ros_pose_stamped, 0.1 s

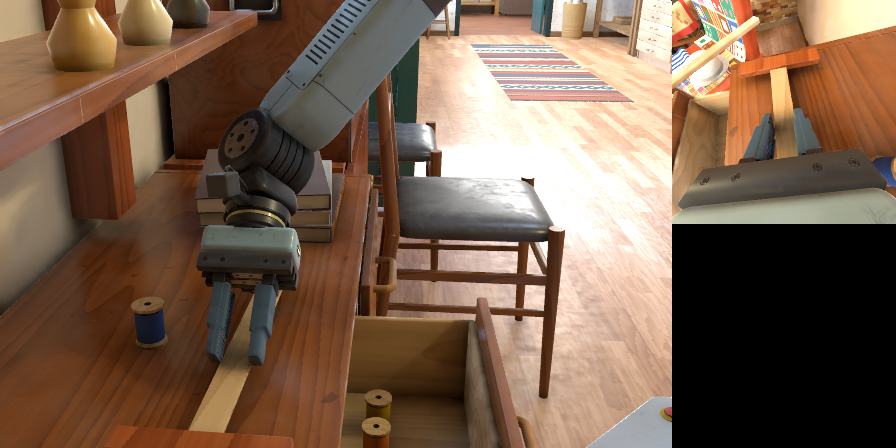R 300 879 39, -53 56 -63, 73 68 0, 29. Camera -221 1196 399, 71 -60 -36, -65 -76 0
pose: {position: {x: 0.3001, y: 0.8790, z: 0.0385}, orientation: {x: -0.361, y: -0.829, z: -0.169, w: 0.393}}
gripper: {position: 0.0293}

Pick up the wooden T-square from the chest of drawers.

pose: {position: {x: 0.3229, y: 0.8708, z: 0.0728}, orientation: {x: -0.405, y: -0.820, z: -0.177, w: 0.363}}
gripper: {position: 0.0000}
